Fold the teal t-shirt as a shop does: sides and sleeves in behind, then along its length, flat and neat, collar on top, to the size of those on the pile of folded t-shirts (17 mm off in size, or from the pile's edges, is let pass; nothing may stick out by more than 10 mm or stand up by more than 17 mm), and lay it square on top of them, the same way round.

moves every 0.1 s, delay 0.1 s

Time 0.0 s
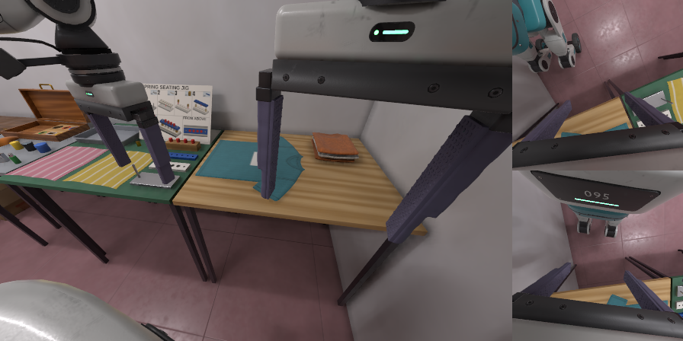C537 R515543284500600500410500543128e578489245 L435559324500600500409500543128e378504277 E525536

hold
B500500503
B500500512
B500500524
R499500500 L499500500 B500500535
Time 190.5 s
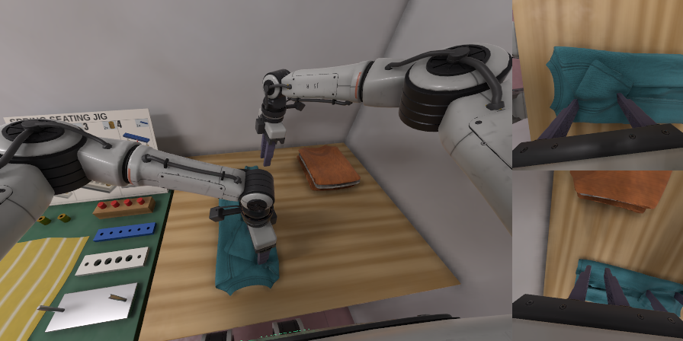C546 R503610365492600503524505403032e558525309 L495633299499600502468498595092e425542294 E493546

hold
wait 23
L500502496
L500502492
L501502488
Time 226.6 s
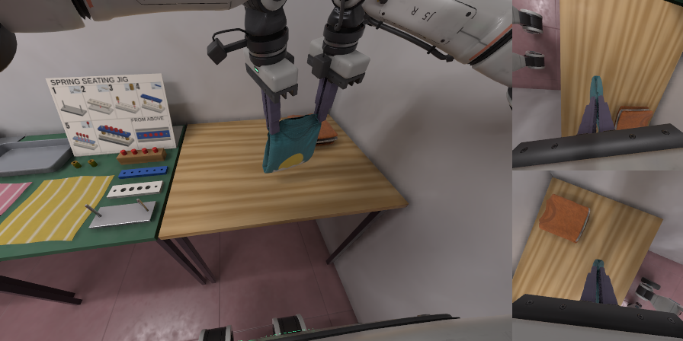C546 R540565362509598519541514410006e588520301 L506565347513597521459486590006e439502285 E493546

hold
hold
hold
hold
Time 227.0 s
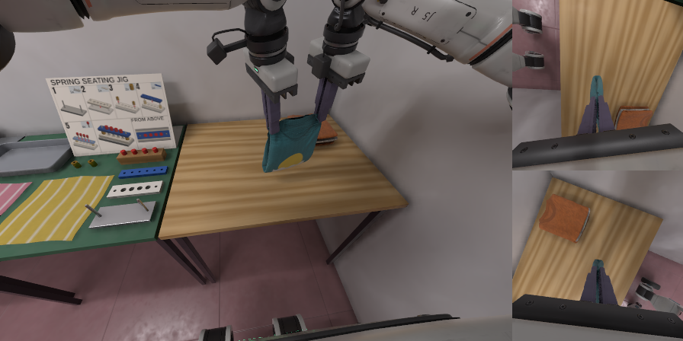C546 R540565362509598519541514410006e588520301 L506565347513597521459486590006e439502285 E493546

hold
hold
hold
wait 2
Re500493498
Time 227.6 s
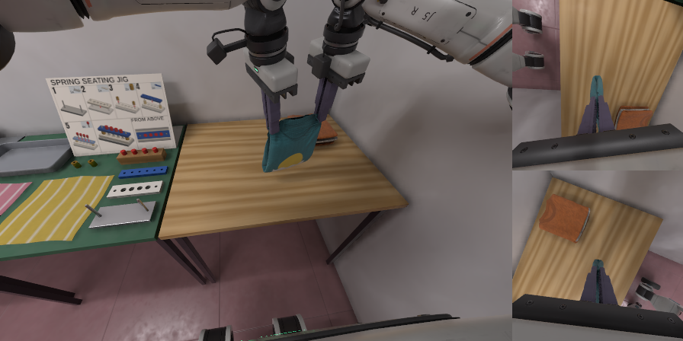C546 R540565362509598519541514410006e588520301 L506565347513597521459486590006e439502285 E493546

Re500486496
Re501481493
Re499478492
Re497478492
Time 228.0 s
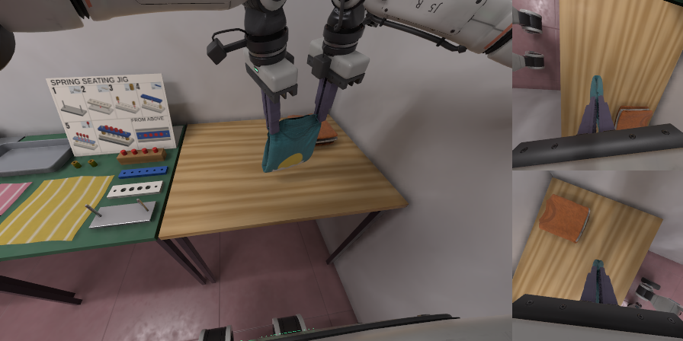C546 R540565362509598519541514410006e588513298 L506565347513597521459486590006e439502285 E493546

Re496478492
R499499500e495478492
R500499500500499501500e494479492
R500500500e493479491
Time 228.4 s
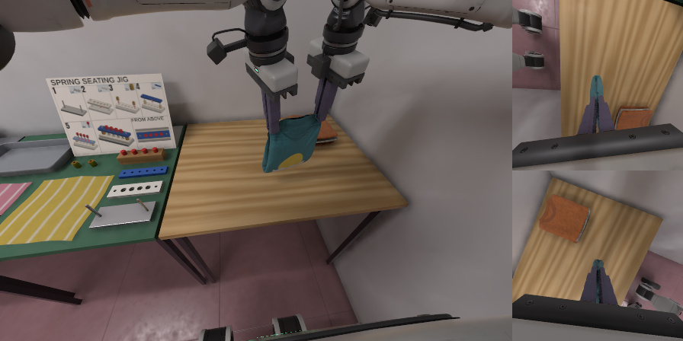C546 R540565362509598519541514410006e586503294 L506565347513597521459486590006e439502285 E493546

R500500500500500500500e491480491
Re492486494
hold
hold
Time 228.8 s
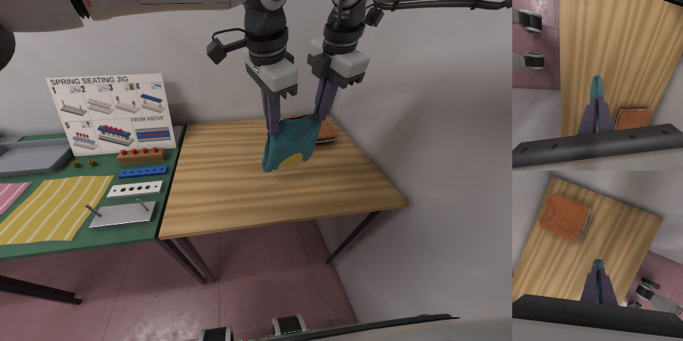C546 R540565362509598519541514410006e583497292 L506565347513597521459486590006e439502285 E493546

hold
hold
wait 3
R500500501498500499500 L499500500499500499500
R500500502497500499500 L499500501497500498500
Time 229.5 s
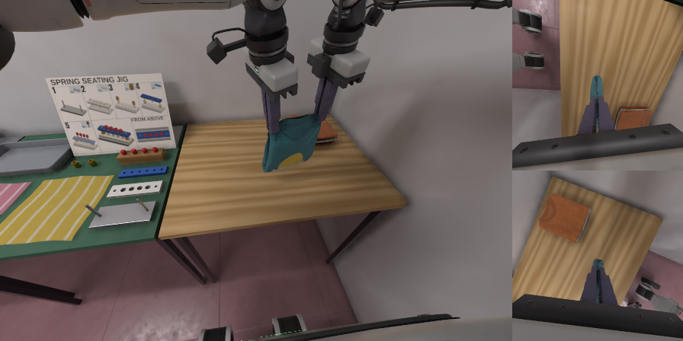C546 R540565362509598519541514410006e582497292 L506565347513597521459486590006e439502285 E493546

R499500502496500498500 L499500502495500498500
R499499502495500497500 L500500502494500498500
R499500503494499497500 L499500502494500498500
R499500503494500497500 L499500503495500497500
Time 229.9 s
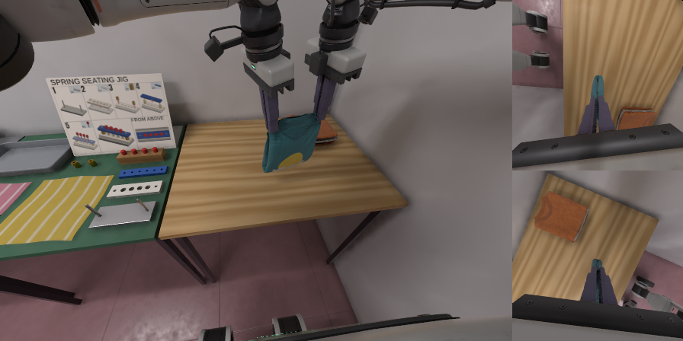C546 R539565363512599512541506409006e576499295 L506565348516598514459494591006e441506287 E493546

R499500502495500498500 L499500503496499497500
R499500501497500498500 L499500502496499498500
R499500500498500499500
hold
